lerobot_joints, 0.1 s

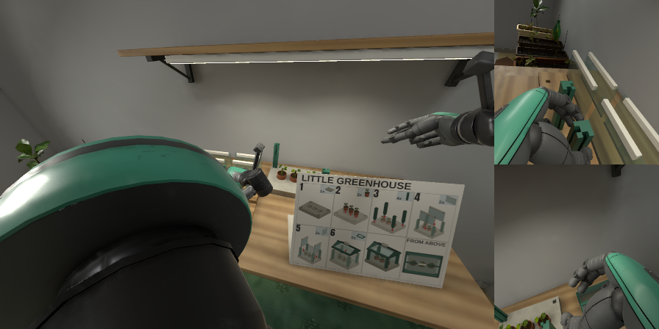R joints 95 3 -83 61 81 -40 70, 588 227 368, -12 73 -67, 99 15 -1, 35, tips 15 22 124, 24 72 125, 6 72 125, -10 40 66, -21 39 59. L joints -22 22 20 130 -31 -99 137, 297 543 155, 55 54 -64, 70 -71 1, 36, tips 15 -23 124, 23 -72 125, 7 -74 124, -10 -40 65, -22 -39 59. Torso joints 334. Base. Head 60 35. Camera 65 76 585, 39 70 -60, 86 -51 -4
{"right_j1.pos": 94.5, "right_j2.pos": 2.6, "right_j3.pos": -83.1, "right_j4.pos": 61.5, "right_j5.pos": 81.3, "right_j6.pos": -40.2, "right_j7.pos": 69.9, "right_grip.pos": 36, "right_thumb_x.pos": 14.8, "right_thumb_y.pos": 21.9, "right_thumb_z.pos": 124.2, "right_index_x.pos": 24.0, "right_index_y.pos": 71.8, "right_index_z.pos": 125.2, "right_middle_x.pos": 6.0, "right_middle_y.pos": 71.7, "right_middle_z.pos": 125.4, "right_ring_x.pos": -9.9, "right_ring_y.pos": 40.1, "right_ring_z.pos": 66.0, "right_little_x.pos": -20.9, "right_little_y.pos": 38.9, "right_little_z.pos": 59.3, "left_j1.pos": -21.8, "left_j2.pos": 22.4, "left_j3.pos": 20.1, "left_j4.pos": 129.9, "left_j5.pos": -30.7, "left_j6.pos": -99.0, "left_j7.pos": 136.6, "left_grip.pos": 37, "left_thumb_x.pos": 15.4, "left_thumb_y.pos": -22.7, "left_thumb_z.pos": 124.0, "left_index_x.pos": 23.4, "left_index_y.pos": -72.4, "left_index_z.pos": 125.1, "left_middle_x.pos": 6.6, "left_middle_y.pos": -74.0, "left_middle_z.pos": 124.5, "left_ring_x.pos": -9.7, "left_ring_y.pos": -40.1, "left_ring_z.pos": 65.0, "left_little_x.pos": -21.7, "left_little_y.pos": -39.3, "left_little_z.pos": 58.7, "t1.pos": 333.7, "forward.pos": 0.0, "left.pos": 0.0, "turn_left.pos": 0.0, "pan.pos": 59.6, "tilt.pos": 35.4}

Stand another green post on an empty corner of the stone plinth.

{"right_j1.pos": 94.5, "right_j2.pos": 2.6, "right_j3.pos": -83.1, "right_j4.pos": 61.4, "right_j5.pos": 81.4, "right_j6.pos": -40.2, "right_j7.pos": 69.9, "right_grip.pos": 37, "right_thumb_x.pos": 14.7, "right_thumb_y.pos": 21.6, "right_thumb_z.pos": 124.3, "right_index_x.pos": 24.1, "right_index_y.pos": 72.0, "right_index_z.pos": 125.2, "right_middle_x.pos": 6.0, "right_middle_y.pos": 71.9, "right_middle_z.pos": 125.4, "right_ring_x.pos": -9.9, "right_ring_y.pos": 40.2, "right_ring_z.pos": 66.1, "right_little_x.pos": -21.4, "right_little_y.pos": 39.1, "right_little_z.pos": 58.7, "left_j1.pos": -21.5, "left_j2.pos": 22.5, "left_j3.pos": 20.1, "left_j4.pos": 129.3, "left_j5.pos": -30.6, "left_j6.pos": -98.5, "left_j7.pos": 136.7, "left_grip.pos": 41, "left_thumb_x.pos": 14.9, "left_thumb_y.pos": -19.8, "left_thumb_z.pos": 124.4, "left_index_x.pos": 23.7, "left_index_y.pos": -74.8, "left_index_z.pos": 125.5, "left_middle_x.pos": 6.6, "left_middle_y.pos": -74.3, "left_middle_z.pos": 125.0, "left_ring_x.pos": -9.8, "left_ring_y.pos": -40.1, "left_ring_z.pos": 66.8, "left_little_x.pos": -21.5, "left_little_y.pos": -38.5, "left_little_z.pos": 59.2, "t1.pos": 333.8, "forward.pos": 0.0, "left.pos": 0.2, "turn_left.pos": 0.0, "pan.pos": 59.5, "tilt.pos": 35.4}
